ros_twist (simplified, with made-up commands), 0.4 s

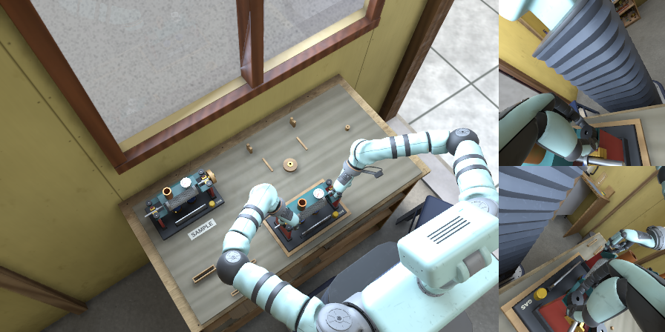R 385 -129 151, 0 -1 -100, -13 99 -1, 8, tips 12 25 104, 13 53 105, 6 37 53. L 386 88 150, 0 0 -100, 79 61 0, 8, tips 14 -24 104, 13 -53 106, 5 -38 53. Base. Camera 50 435 1609, 37 -23 -90, -56 -83 -3

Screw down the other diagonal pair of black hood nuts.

right_twist: {linear: {x: -0.002, y: -0.001, z: -0.001}, angular: {x: -0.01, y: 0.01, z: -1.98}}
right_gripper: {position: 0.000}
right_thumb: {thumb_x: 0.000, thumb_y: 0.000, thumb_z: 0.000}
right_index: {index_x: 0.000, index_y: 0.000, index_z: 0.000}
right_middle: {middle_x: 0.000, middle_y: 0.000, middle_z: 0.000}
left_twist: {linear: {x: -0.002, y: -0.001, z: 0.000}, angular: {x: 0.00, y: 0.02, z: -2.02}}
left_gripper: {position: 0.000}
left_thumb: {thumb_x: 0.000, thumb_y: 0.000, thumb_z: 0.000}
left_index: {index_x: 0.000, index_y: 0.000, index_z: 0.000}
left_middle: {middle_x: 0.000, middle_y: 0.000, middle_z: 0.000}
cmd_vel: {linear: {x: 0.000, y: 0.000}, angular: {z: 0.000}}
